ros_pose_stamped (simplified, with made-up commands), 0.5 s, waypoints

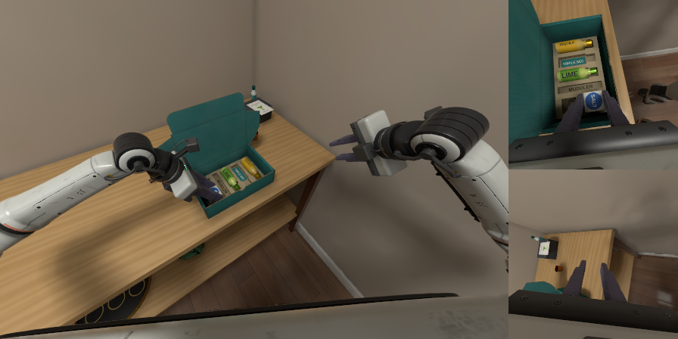R 495 -279 161, 67 6 -74, -66 -40 -63, 34. L 449 101 51, 22 -39 -89, -87 -49 1, 44. Base. Head -4 50. Camera 147 -5 508, 64 -5 -77, -7 -100 0
right_pose: {position: {x: 0.4949, y: -0.2790, z: 0.1610}, orientation: {x: -0.787, y: 0.501, z: -0.286, w: 0.220}}
right_gripper: {position: 0.0339}
left_pose: {position: {x: 0.4489, y: 0.1009, z: 0.0514}, orientation: {x: 0.841, y: -0.489, z: 0.198, w: 0.119}}
left_gripper: {position: 0.0444}
base: {forward: 0.0000, left: 0.0000, turn_left: 0.000}
head: {pan: -0.071, tilt: 0.872}

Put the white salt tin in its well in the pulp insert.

right_pose: {position: {x: 0.4949, y: -0.2790, z: 0.1611}, orientation: {x: -0.787, y: 0.501, z: -0.286, w: 0.220}}
left_pose: {position: {x: 0.4495, y: 0.1011, z: 0.0364}, orientation: {x: 0.841, y: -0.488, z: 0.199, w: 0.118}}
left_gripper: {position: 0.0596}
base: {forward: -0.0001, left: -0.0001, turn_left: 0.000}
